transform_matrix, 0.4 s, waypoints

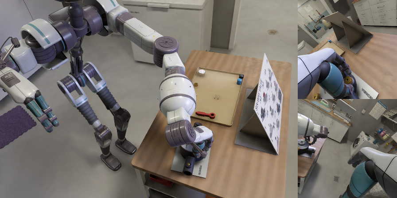R 496 -455 1293, 0 0 -100, 100 0 0, 119, tips 21 -14 152, 30 130 154, 6 130 155. L 860 -64 921, 0 -1 -100, -4 -100 1, 30, tips 21 -33 153, 33 -83 155, 9 -83 154. Base. Camera 1124 -569 1795, -52 49 -69, 76 64 -12
right matrix: 0.000 1.000 0.001 0.496 1.000 0.000 -0.001 -0.455 -0.001 0.001 -1.000 1.293; gripper: 0.119; thumb: 0.021 -0.014 0.152; index: 0.030 0.130 0.154; middle: 0.006 0.130 0.155
left matrix: 0.999 -0.044 -0.004 0.860 -0.044 -0.999 -0.006 -0.064 -0.003 0.007 -1.000 0.921; gripper: 0.030; thumb: 0.021 -0.033 0.153; index: 0.033 -0.083 0.155; middle: 0.009 -0.083 0.154
base: 0.000 0.000 0.000

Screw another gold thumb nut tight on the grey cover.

right matrix: 0.000 1.000 0.001 0.496 1.000 0.000 0.000 -0.455 0.000 0.001 -1.000 1.293
left matrix: 0.996 -0.092 0.000 0.860 -0.092 -0.996 0.001 -0.064 0.000 -0.001 -1.000 0.921; gripper: 0.016; thumb: 0.021 -0.040 0.153; index: 0.033 -0.074 0.155; middle: 0.009 -0.077 0.155
